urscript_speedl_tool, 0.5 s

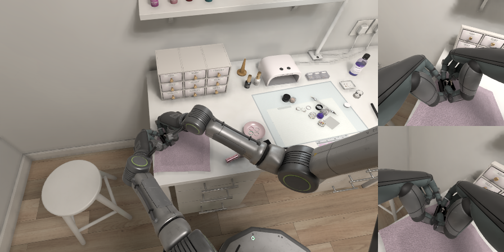R -104 788 472, -22 97 -12, -60 -4 80, 10, tips 21 36 128, 21 76 130, 8 52 89, -12 48 79, -25 46 71. L -110 787 465, 54 71 46, 64 1 -77, 20, tips 16 -30 148, 17 -82 149, 8 -54 74, -12 -51 67, -26 -50 60. Camera 818, -1 83 56, 100 1 0

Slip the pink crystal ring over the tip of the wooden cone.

speedl(in_tool([0.000, -0.001, 0.000, 0.00, 0.00, 0.00]), a=5) # right
rq_move(250) # right
set_thumb([0.001, 0.011, 0.000]) # right
set_index([0.002, -0.013, 0.000]) # right
set_middle([0.000, 0.000, 0.000]) # right
set_ring([0.000, 0.000, 0.000]) # right
set_little([0.000, 0.000, 0.000]) # right
speedl(in_tool([0.000, -0.001, 0.000, 0.00, 0.00, 0.00]), a=5) # left
rq_move(245) # left
set_thumb([0.000, 0.000, 0.000]) # left
set_index([0.000, 0.000, 0.000]) # left
set_middle([0.000, 0.000, 0.000]) # left
set_ring([0.000, 0.000, 0.000]) # left
set_little([0.000, 0.000, 0.000]) # left
